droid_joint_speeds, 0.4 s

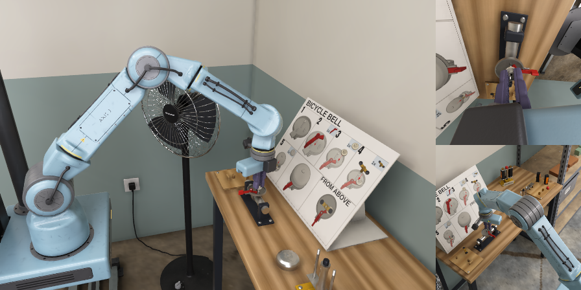R joints -7 39 -21 86 -3 69 34, 624 -60 96, -1 0 -100, -94 -33 1, 9. Torso joints 476. Camera 281 -826 642, 24 86 -45, 96 -27 1

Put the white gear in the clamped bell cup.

[0.00, 0.01, 0.00, 0.01, 0.01, -0.02, 0.00, 0.91, 0.000]
